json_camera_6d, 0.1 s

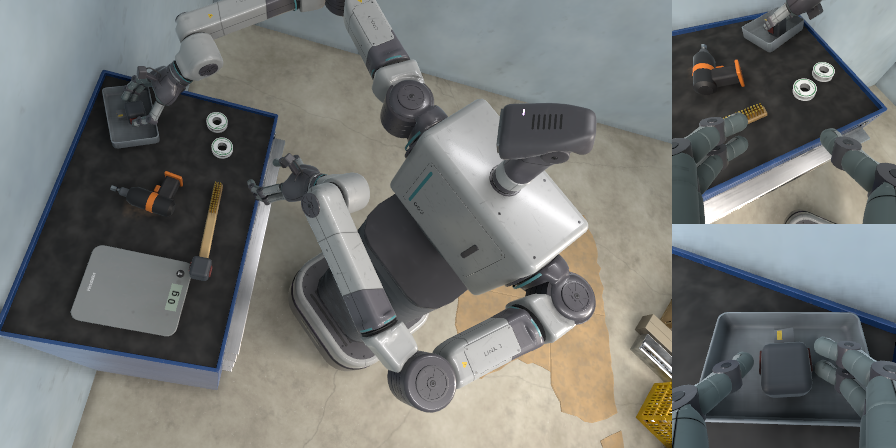R -494 -280 1192, -82 41 39, -34 -91 25, 54, tips 0 -36 145, 12 34 146, -12 35 147. L -156 -110 1099, -75 -22 63, 56 -71 42, 64, tips 0 41 145, 12 -40 146, -12 -40 146. Camera 1142, 23 -35 -91
{"right": {"position": [-0.494, -0.280, 1.192], "rotation": [-0.461, -0.075, -0.884, -0.337, -0.907, 0.253], "gripper": 0.054, "thumb": [0.000, -0.036, 0.145], "index": [0.012, 0.034, 0.146], "middle": [-0.012, 0.035, 0.147]}, "left": {"position": [-0.156, -0.110, 1.099], "rotation": [-0.357, -0.666, -0.655, 0.564, -0.713, 0.418], "gripper": 0.064, "thumb": [0.000, 0.041, 0.145], "index": [0.012, -0.040, 0.146], "middle": [-0.012, -0.040, 0.146]}}

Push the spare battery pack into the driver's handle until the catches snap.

{"right": {"position": [-0.492, -0.283, 1.186], "rotation": [-0.461, -0.075, -0.884, -0.337, -0.907, 0.253], "gripper": 0.054, "thumb": [0.000, -0.036, 0.145], "index": [0.012, 0.035, 0.146], "middle": [-0.012, 0.035, 0.147]}, "left": {"position": [-0.155, -0.110, 1.099], "rotation": [-0.356, -0.666, -0.655, 0.564, -0.712, 0.418], "gripper": 0.064, "thumb": [0.000, 0.041, 0.145], "index": [0.012, -0.039, 0.146], "middle": [-0.012, -0.040, 0.146]}}
